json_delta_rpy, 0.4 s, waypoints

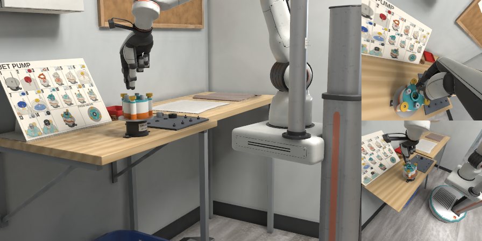R 449 408 1032, 1 0 -100, 93 -37 1, 0, tips 22 60 177, 31 73 179, 9 63 93, -14 60 83, -31 58 75. Base. Camera -778 1357 1174, 71 -68 -18, -70 -72 -2

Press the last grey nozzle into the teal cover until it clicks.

{"arm": {"position": {"x": 5.8, "y": -25.9, "z": -5.3}, "rotation": {"roll": -0.7, "pitch": -1.9, "yaw": 20.3}, "thumb": {"thumb_x": 0.8, "thumb_y": 18.4, "thumb_z": -7.7}, "index": {"index_x": -2.6, "index_y": -19.0, "index_z": -8.2}, "middle": {"middle_x": 0.5, "middle_y": 0.5, "middle_z": -1.9}, "ring": {"ring_x": -0.1, "ring_y": 0.7, "ring_z": -2.0}, "little": {"little_x": 0.1, "little_y": 0.0, "little_z": 0.2}}}
